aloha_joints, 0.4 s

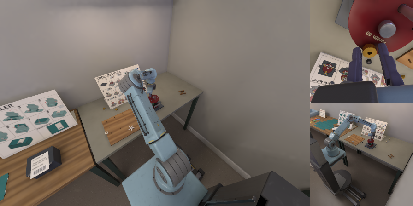R joints 1 60 -52 77 26 78 55, 606 -284 916, 0 0 -100, -70 72 0, 25. Torso joints 520. Base. Camera 5 135 1511, 57 -44 -70, -61 -79 0
[0.018, 1.044, -0.915, 1.348, 0.459, 1.364, 0.963, 0.35, 0.520, 0.000, 0.000, 0.000]

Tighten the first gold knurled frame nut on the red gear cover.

[0.111, 0.945, -0.652, 1.357, 0.272, 1.222, 0.247, 0.35, 0.521, 0.000, 0.000, 0.000]
